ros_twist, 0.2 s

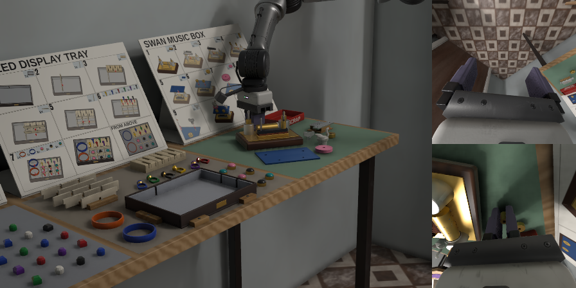R 338 -681 19, 0 0 -100, -75 -66 0, 11. L 497 -48 232, 0 0 -100, 0 -100 0, 94. Base. Camera 1998 -544 479, -95 -14 -29, -14 99 -3

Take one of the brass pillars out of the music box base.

right_twist: {linear: {x: 0.001, y: 0.004, z: -0.024}, angular: {x: 0.00, y: 0.00, z: 0.00}}
right_gripper: {position: 0.026}
left_twist: {linear: {x: 0.000, y: 0.000, z: 0.000}, angular: {x: 0.00, y: 0.00, z: 0.00}}
left_gripper: {position: 0.094}
cmd_vel: {linear: {x: 0.000, y: 0.000}, angular: {z: 0.00}}
